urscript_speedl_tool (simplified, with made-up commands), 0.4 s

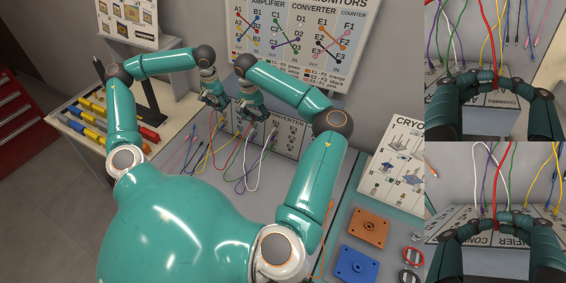R 92 647 680, 14 99 5, -83 9 55, 4, tips 0 -10 129, 12 8 131, -12 13 130. L -47 645 761, 8 99 10, -85 1 53, 4, tips 0 11 129, 12 -9 129, -12 -10 130. Base. Camera 868, -7 74 67, 100 10 0

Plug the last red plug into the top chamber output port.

right: speedl(in_tool([-0.034, 0.185, 0.050, 0.06, 0.00, 0.07]), a=5)
right: rq_move(255)
right: set_thumb([0.000, 0.000, 0.000])
right: set_index([0.000, 0.000, 0.000])
right: set_middle([0.000, 0.000, 0.000])
left: speedl(in_tool([-0.031, 0.186, 0.064, 0.02, 0.00, 0.15]), a=5)
left: rq_move(255)
left: set_thumb([0.000, 0.000, 0.000])
left: set_index([0.000, 0.000, 0.000])
left: set_middle([0.000, 0.000, 0.000])
set_base([0.000, 0.000, 0.000])
